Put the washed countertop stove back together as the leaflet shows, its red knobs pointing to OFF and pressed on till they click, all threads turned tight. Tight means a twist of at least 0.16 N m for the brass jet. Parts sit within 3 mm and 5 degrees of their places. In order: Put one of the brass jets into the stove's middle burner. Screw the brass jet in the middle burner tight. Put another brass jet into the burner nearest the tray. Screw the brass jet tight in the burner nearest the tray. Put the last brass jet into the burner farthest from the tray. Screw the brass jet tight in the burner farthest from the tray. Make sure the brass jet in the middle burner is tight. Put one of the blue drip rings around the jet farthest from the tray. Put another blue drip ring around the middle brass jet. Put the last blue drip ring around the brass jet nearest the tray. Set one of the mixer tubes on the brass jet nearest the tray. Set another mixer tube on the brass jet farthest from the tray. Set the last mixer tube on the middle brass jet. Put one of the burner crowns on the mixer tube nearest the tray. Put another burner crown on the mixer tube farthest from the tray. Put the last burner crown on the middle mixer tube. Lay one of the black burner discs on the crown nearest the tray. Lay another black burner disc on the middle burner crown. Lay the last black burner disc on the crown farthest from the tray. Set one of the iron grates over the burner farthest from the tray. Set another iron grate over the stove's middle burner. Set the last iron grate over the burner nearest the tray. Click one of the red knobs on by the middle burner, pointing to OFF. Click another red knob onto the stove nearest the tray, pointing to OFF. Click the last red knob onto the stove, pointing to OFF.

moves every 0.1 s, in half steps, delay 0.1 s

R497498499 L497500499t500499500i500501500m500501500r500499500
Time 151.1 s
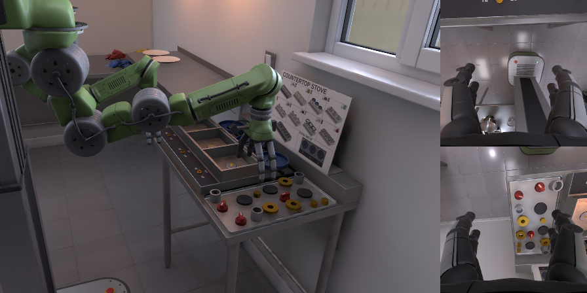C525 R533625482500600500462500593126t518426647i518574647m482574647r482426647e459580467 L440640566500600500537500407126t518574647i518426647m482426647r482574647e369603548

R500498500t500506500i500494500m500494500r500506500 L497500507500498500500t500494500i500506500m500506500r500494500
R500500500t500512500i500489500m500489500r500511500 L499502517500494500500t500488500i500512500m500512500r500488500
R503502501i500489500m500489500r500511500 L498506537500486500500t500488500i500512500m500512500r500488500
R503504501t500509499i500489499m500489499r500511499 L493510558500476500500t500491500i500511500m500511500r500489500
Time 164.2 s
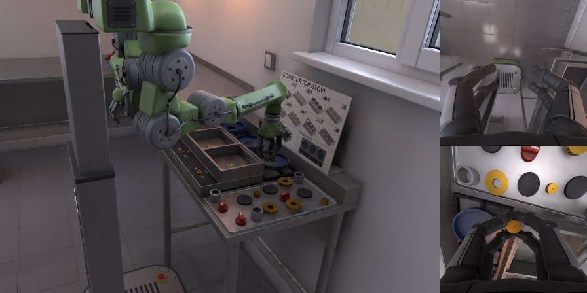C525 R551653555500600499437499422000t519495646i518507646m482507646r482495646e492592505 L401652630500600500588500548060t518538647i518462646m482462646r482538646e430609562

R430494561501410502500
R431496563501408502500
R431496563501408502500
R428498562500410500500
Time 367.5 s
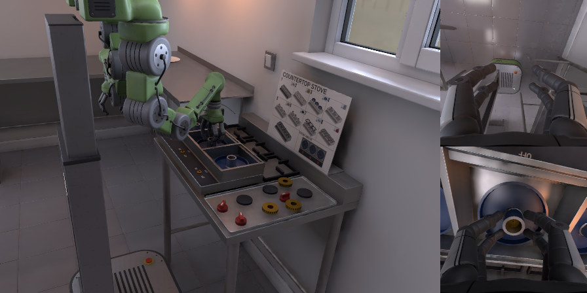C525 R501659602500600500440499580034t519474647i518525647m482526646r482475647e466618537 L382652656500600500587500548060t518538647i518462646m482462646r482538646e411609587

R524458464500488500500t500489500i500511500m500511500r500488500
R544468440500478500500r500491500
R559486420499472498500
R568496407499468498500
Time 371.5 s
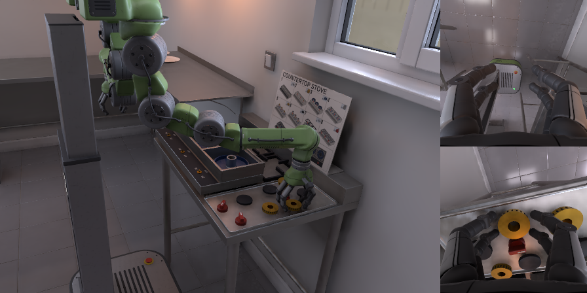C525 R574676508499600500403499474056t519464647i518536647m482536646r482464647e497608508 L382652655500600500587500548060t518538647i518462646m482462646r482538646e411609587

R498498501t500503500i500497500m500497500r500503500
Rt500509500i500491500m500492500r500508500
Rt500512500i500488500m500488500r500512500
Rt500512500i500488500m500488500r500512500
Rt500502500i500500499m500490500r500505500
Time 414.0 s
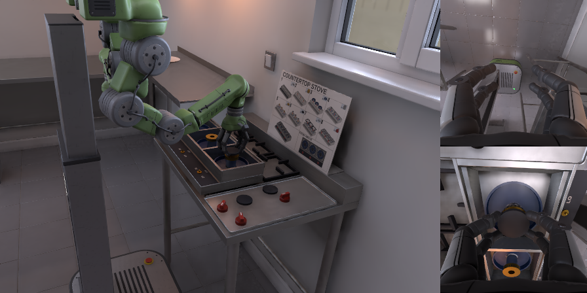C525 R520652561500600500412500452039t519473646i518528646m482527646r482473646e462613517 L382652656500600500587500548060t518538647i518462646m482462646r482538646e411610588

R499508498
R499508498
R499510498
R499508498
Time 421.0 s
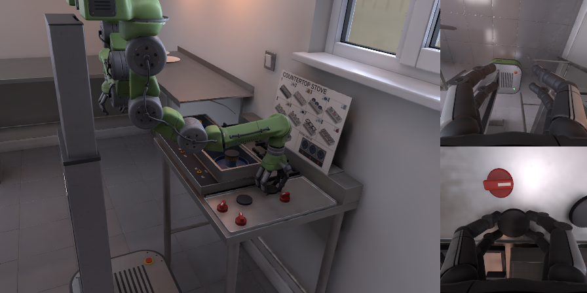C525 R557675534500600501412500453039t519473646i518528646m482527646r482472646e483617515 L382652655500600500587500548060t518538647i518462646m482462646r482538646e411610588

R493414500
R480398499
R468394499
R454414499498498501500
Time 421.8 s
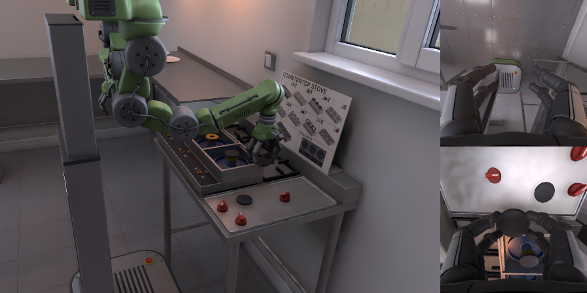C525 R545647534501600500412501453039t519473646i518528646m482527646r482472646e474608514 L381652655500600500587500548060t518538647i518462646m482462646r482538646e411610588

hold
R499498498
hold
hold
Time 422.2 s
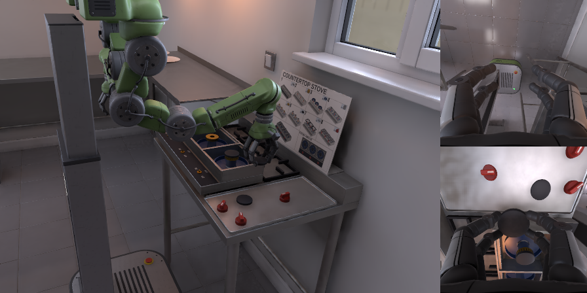C525 R544647534500600500412500453039t519473646i518528646m482527646r482472646e473608514 L382652655500600500588500548060t518538647i518462646m482462646r482538646e411610588

hold
B500502500
B499509500
B498519500
B496530500
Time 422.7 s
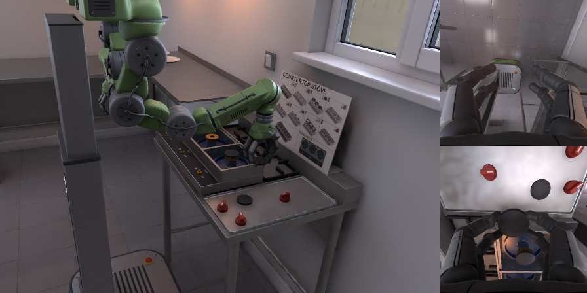C525 R543648535500600500412500453039t519473646i518528646m482527646r482472646e471608517 L381651657500600500587500548060t518538647i518462646m482462646r482538646e409610591

B495539500
B494548500
B494555500
B494560500
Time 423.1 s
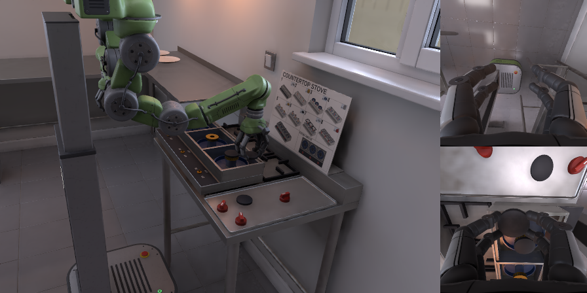C525 R534647550500600500412500453039t519473646i518528646m482527646r482472646e461608533 L371652672500600500587500548060t518538647i518462646m482462646r482538646e399610607

B493563500
B493564499
B493565499
B493563500
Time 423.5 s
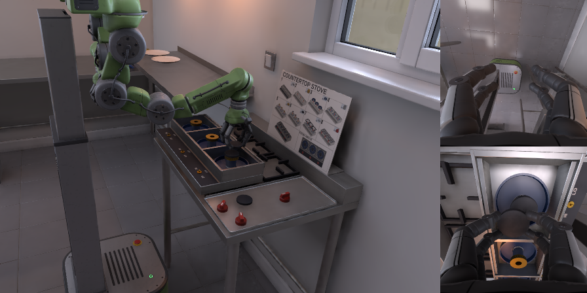C525 R520647572500600500412500453039t519473646i518528646m482527646r482472646e447608556 L358652694500600500588500548060t518538647i518462646m482462646r482538646e385610629

B493560500
B493554500
B494547500
B495539500
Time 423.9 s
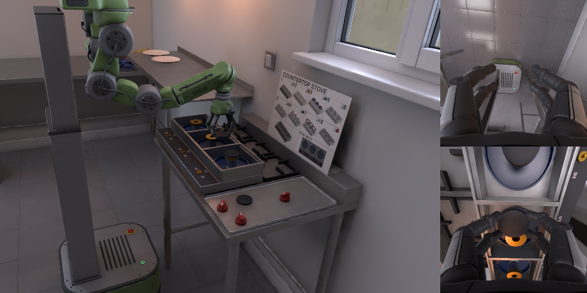C525 R506647594500600500412500453039t519473646i518528646m482527646r482472646e435608575 L344652715500600500588500548060t518538647i518462646m482462646r482538646e373610649

B497530500
B498520500
B499509500
hold
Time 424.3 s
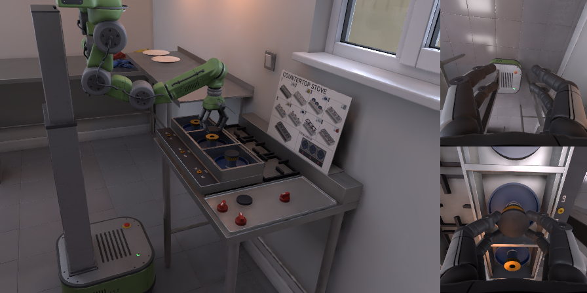C525 R500647603500600500412500453039t519473646i518528646m482527646r482472646e430608583 L338652725500600500588500548060t518538647i518462646m482462646r482538646e368610656

hold
R501508494i501478493m501479493r501522493 B500500500
R501514497i501478493m501479493r501522493
R498518501i501478493m501479493r501522493
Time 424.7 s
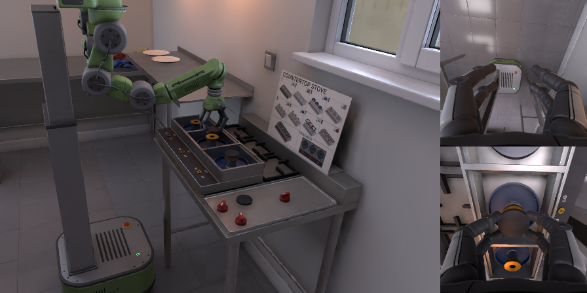C525 R501649602500600500412500453039t519473646i518528646m482527646r482472646e430609583 L339652724500600500588500548060t518538647i518462646m482462646r482538646e368610656

R497516502i501478493m501479493r501522493
R497510499i501478493m501479493r501522493
Ri501478493m501479493r501522493
Ri501478493m501479493r501522493
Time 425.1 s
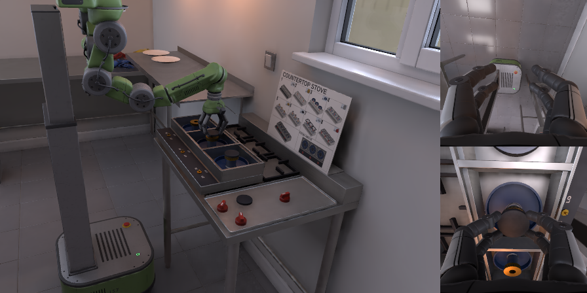C525 R501652602500600500412500453039t519473646i518528646m482527646r482472646e430610583 L339652725500600500588500548060t518538647i518462646m482462646r482538646e368610656

Ri502478493m502479493r501522493
Ri502478493m502479493r502522493
R497500502i502478493m502479493r502522493
R497502502i502478493m502479493r502522493
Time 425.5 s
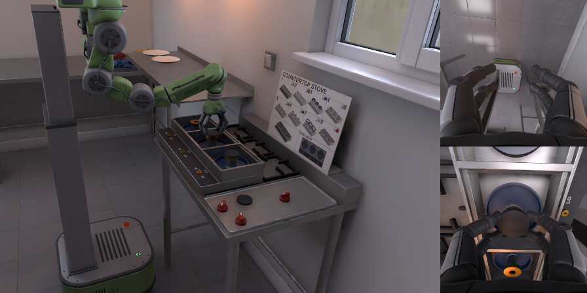C525 R501652602500600500412500453039t519473646i518528646m482527646r482472646e430610583 L339652724500600500588500548060t518538647i518462646m482462646r482538646e368610656

R497504502i502478493m502479493r502522493
R497504499i502478493m502479493r502522493
R499506498i502478493m502479493r502522493
R499506498i502478493m502479493r502522493
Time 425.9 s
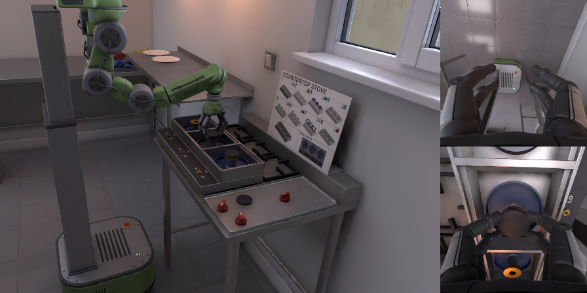C525 R501653602500600500412500453039t519473646i518528646m482527646r482472646e429611583 L339652724500600500588500548060t518538647i518462646m482462646r482538646e368610656

R499506498i502478493m502479493r502522493
R497506499i502478493m502479493r502522493
Ri502478493m502479493r502522493
Ri502478493m502479493r502522493
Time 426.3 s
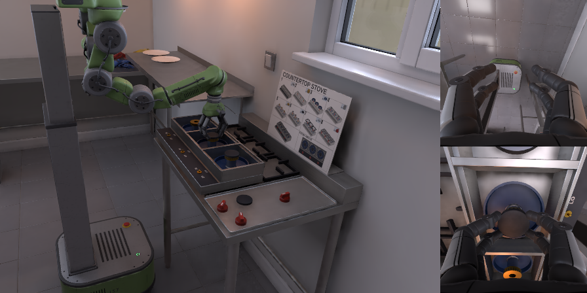C525 R501655602500600500412500453039t519473646i518528646m482527646r482472646e429612583 L339652724500600500588500548060t518538647i518462646m482462646r482538646e368610656

Ri502478493m502479493r502522493
Ri502478493m502479493r502522493
Rt499511497i501483495m501484495r501516495
Rt500504499i501494499m501494499r501506499
Rt500499500i500501500m500501500r500499500
Rt500499500i500501500m500501500r500499500
Rt500498500i500502500m500502500r500499500
Rt500498500i500502500m500502500r500498500
Rt500495500i500505500m500506500r500495500
Rt500494500i500506500r500494500
Ri500504500
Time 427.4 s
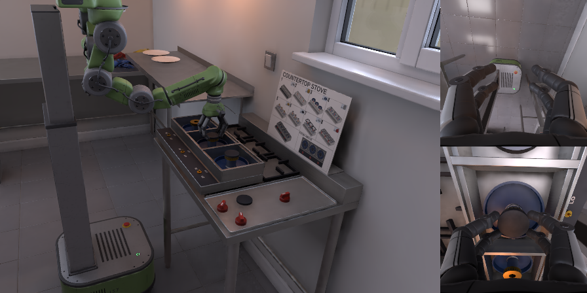C525 R501655603500600500412500453049t519468646i518533646m482532646r482468646e429612583 L339652724500600500588500548060t518538647i518462646m482462646r482538646e368610656

hold
Rr500499501
hold
R499498498t500499501i500502501m500502501r500499501
R499488498r500499500
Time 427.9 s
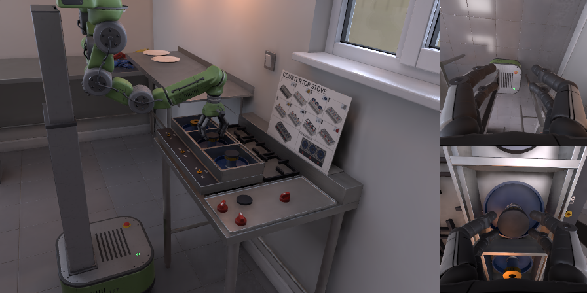C525 R501655602500600500412500453056t519464646i518536646m482536646r482464647e429612583 L339652724500600500588500548060t518538647i518462646m482462646r482538646e368610656

R501476494i500502500
R506470477m500501500
R516472451500502500500
R524482424
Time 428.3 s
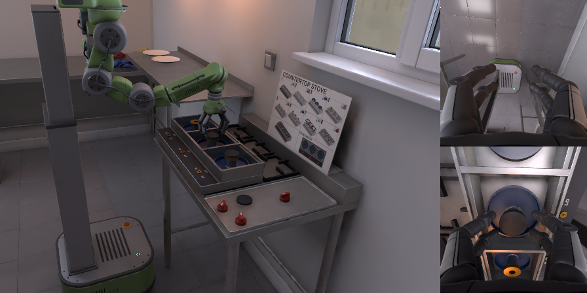C525 R502650598500600500412500453058t519463647i518537646m482537647r482463647e431609582 L339652724500600500588500548060t518538647i518462646m482462646r482538646e368610656

R532488404500502500500
R536496392
R538498391499502498500
R536500392499504498500
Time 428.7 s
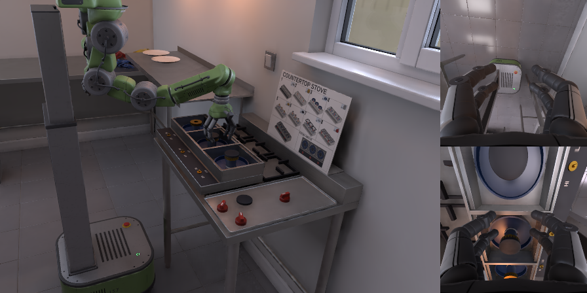C525 R510648577500600501411500454059t519463647i518538646m482538647r482463647e436606576 L339652724500600500588500548060t518538647i518462646m482462646r482538646e368610656

R536502392
R536502392497502499500
R536504392497502499500
R536506392499504498500
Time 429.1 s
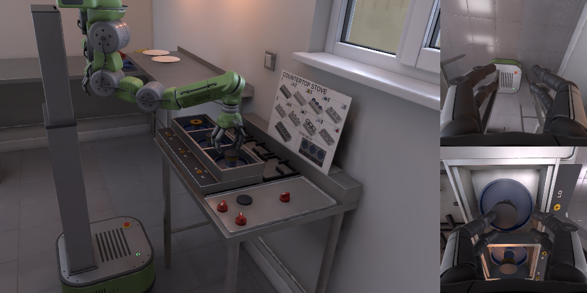C525 R518649554499600500410499456059t519463647i518538646m482538647r482463647e445604569 L339652724500600500588500548060t518538647i518462646m482462646r482538646e368610656

R536508392
R536512392499502498500
R535516395497502499500
R535524397
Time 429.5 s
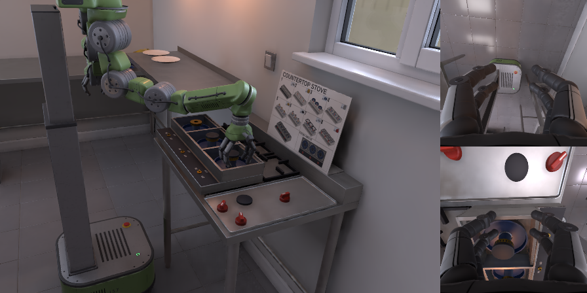C525 R525652532498600501409499458059t519463647i518538646m482538647r482463647e455600558 L339652724500600500588500548060t518538647i518462646m482462646r482538646e368610656

R532530404498504497500
R525542423
R518548447
R508542476
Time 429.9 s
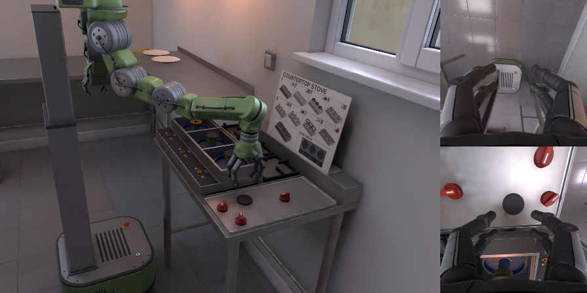C525 R531661516499600501409499459059t519463647i518538646m482538647r482463647e462598549 L339652724500600500588500548060t518538647i518462646m482462646r482538646e368610656

R503528493
hold
R499502503
R497500502
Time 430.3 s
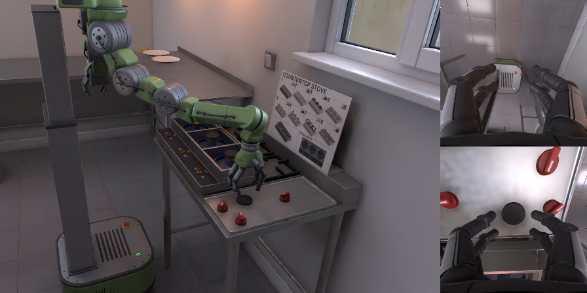C525 R532665514500600500409500459059t519463647i518538646m482538647r482463647e463599549 L339652724500600500588500548060t518538647i518462646m482462646r482538646e368610657

hold
hold
R498504501
R498512501
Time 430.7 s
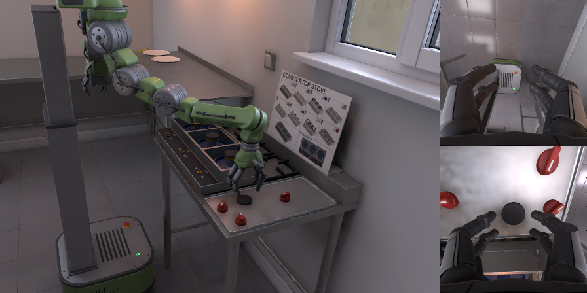C525 R532665514500600500409500459059t519463647i518538646m482538647r482463647e462599549 L339652724500600500588500548060t518538647i518462646m482462646r482538646e368610656

R497526502
R497538502
R497542502
R498536501
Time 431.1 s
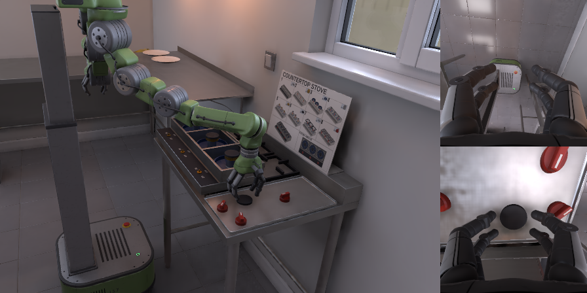C525 R531673515499600500409499459059t519463647i518538646m482538647r482463647e463601548 L339652724500600500588500548060t518538647i518462646m482462646r482538646e368610656

R498526501
R496516501
hold
hold
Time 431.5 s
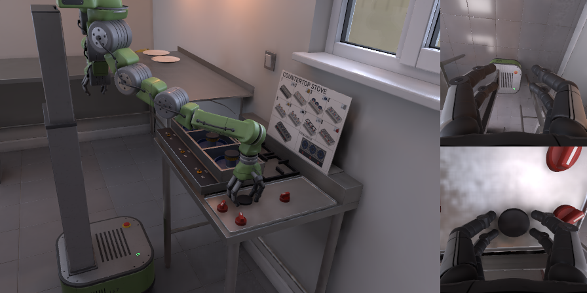C525 R531677515500600500409500459059t519463647i518538646m482538647r482463647e463602548 L339652724500600500588500548060t518538647i518462646m482462646r482538646e368610656

R498498501
Rt499503500i500497500m500497500r500503500
Rt499509500i500492500m500491500r500508500
Rt500512500i500488500m500488500r500512500
Rt500512500i500488500m500488500r500512500
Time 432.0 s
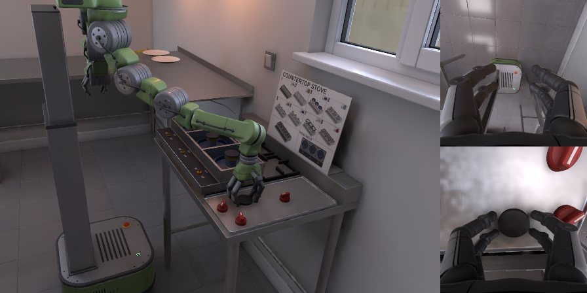C525 R532677515500600500409500459045t518470647i518532647m482531647r482469647e463602548 L339652724500600500588500548060t518538647i518462646m482462646r482538646e368610656

Rt500501500i500494500m500494500r500505500
Rt500505499i500495499m500494499r500505499
Rt500512496i500485496m500484495r500514496
Rt500519493i500477492m500476491r500524491
Rt500520493i500474491m500474490r500526490
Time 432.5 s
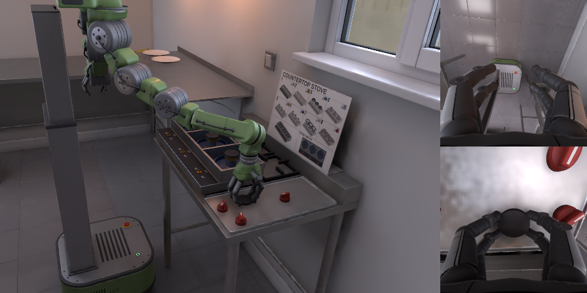C525 R532677515500600500409500459040t519473647i518529646m482528647r482473647e463602548 L339652724500600500588500548060t518538647i518462646m482462646r482538646e368610656

Rr500525491
Rr500524492
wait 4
R497494502
hold
hold
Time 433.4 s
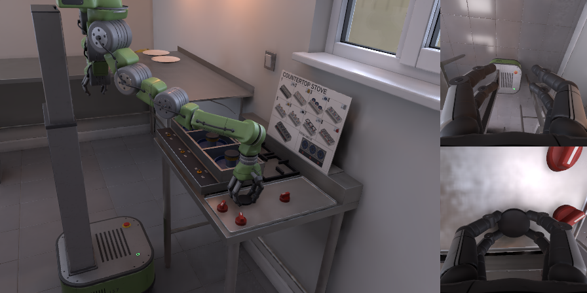C525 R531677515500600500409500459039t519473646i518528646m482528646r482473646e463602549 L339652724500600500588500548060t518538647i518462646m482462646r482538646e368610656

hold
R497484502
R497466502
R496438508
R491414516
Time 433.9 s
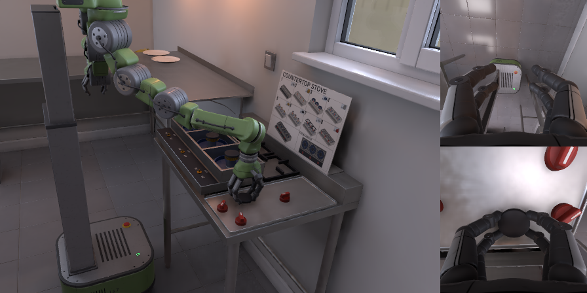C525 R531673515500600500409500459039t519474646i518528646m482528646r482473646e462602549 L339652724500600500588500548060t518538647i518462646m482462646r482538646e368610656

R484402537
R475404560
R466424583
R461446596
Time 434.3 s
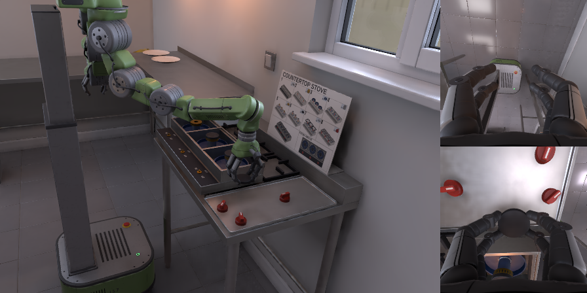C525 R528654524501600499409501459039t519474646i518528646m482528646r482473646e456601556 L339652724500600500588500548060t518538647i518462646m482462646r482538646e368610656

R457470605
R456484611
R455494612
R455496612
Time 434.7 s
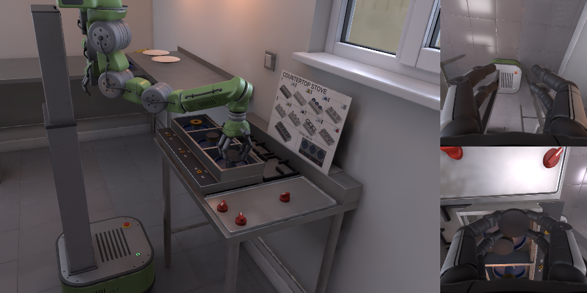C525 R520648545501600499409501459039t519474646i518528646m482528646r482473646e445604567 L339652724500600500588500548060t518538647i518462646m482462646r482538646e368610656

R455498612
R453498613
R455500612
R455500612t499518494i501475491m501475491r501524492
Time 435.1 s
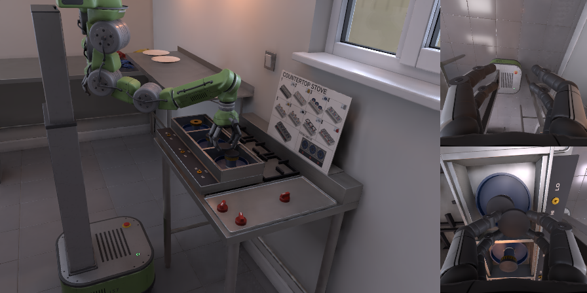C525 R511648568501600499409500459039t519474646i518528646m482528646r482473646e435607575 L339652724500600500588500548060t518538647i518462646m482462646r482538646e368610656

R455500612i501475491m501475491r501524492
R453500610i501475491m501475491r501524492e463496524 Le500502500
R453500610i501475491m501475491r501524492e470496523
R455498612503500501500i501475491m501475491r501524492e476500521
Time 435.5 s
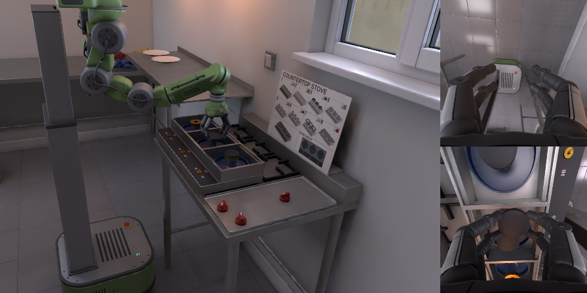C525 R502648591500600499409500459039t519473646i518528646m482528646r482473646e428608580 L339652724500600500588500548060t518538647i518462646m482462646r482538646e368610656

R455500612i501475491m501475491r501524492
R453498610i501475491m501475491r501524492
R453500610i501475491m501475491r501524492
R453500610i501475491m502475491r502524492
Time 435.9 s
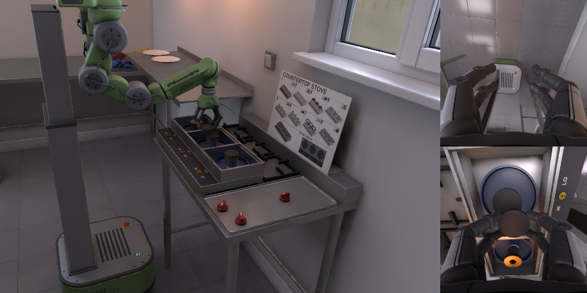C525 R493648614501600500409500459039t519473646i518528646m482528646r482473646e425609585 L339652724500600500588500548060t518538647i518462646m482462646r482538646e368610657

R455500609i502475491m502475491r502524492e501494531 Le500502500
R457500605i502475491m502475491r502524492
R463500592i502475491m502475491r502524492
R468504572i502475491m502475491r502524492
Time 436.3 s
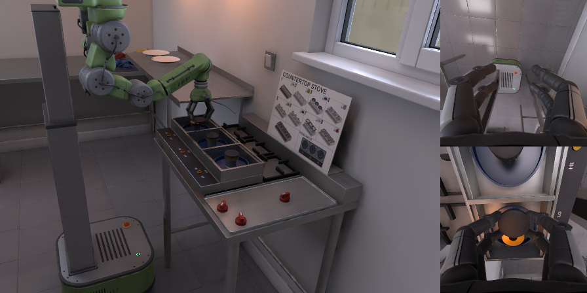C525 R484649636500600499409500459039t519473646i518528646m482528646r482473646e426608592 L339652724500600500588500548060t518538647i518462646m482462646r482538646e368610657

R480510542i502475491m502475491r502524492
R491514518i502475491m502475491r502524492
R498508504i502475491m502475491r502524492
R499502498i502475491m502475491r502524492
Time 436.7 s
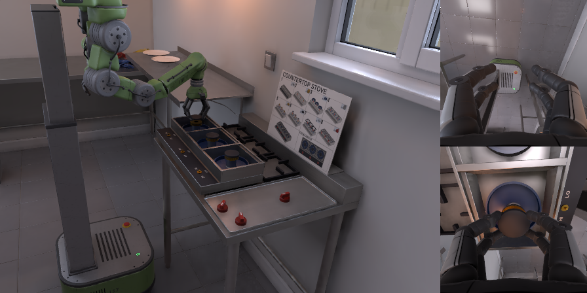C525 R481651644500600500409500459039t519473646i518528646m482528646r482473646e426610595 L339652725500600500588500548060t518538647i518462646m482462646r482538646e368610657

Ri502475491m502475491r502524492
Ri502475491m502475491r502524492
Ri502475491m502475491r502524492
Ri502475491m502475491r502524492
R499500496i502475491m502475491r502524492
Ri502475491m502475491r502524492
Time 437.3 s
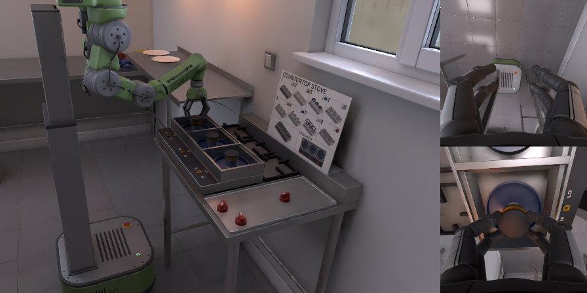C525 R481651644500600500409500459039t519473646i518528646m482528646r482473646e426610594 L339652724500600500588500548060t518538647i518462646m482462646r482538646e368610657

Ri502475491m502475491r502524492
Ri502475491m502475491r502524492
Ri502475491m502475491r502524492
Ri502475491m502475491r502524492
R499500498i502475491m502475491r502524492
Ri502475491m502475491r502524492
R499502498i502475491m502475491r502524492
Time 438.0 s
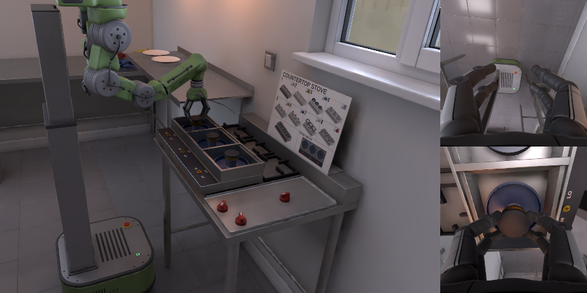C525 R481652644500600500409500459039t519473646i518528646m482528646r482473646e426611594 L339652724500600500588500548060t518538647i518462646m482462646r482538646e368610657

R499506498i502475491m502475491r502524492
R499508498i502475491m502475491r502524492
R499506498i502475491m502475491r502524492
R498506497i502475491m502475491r502524492
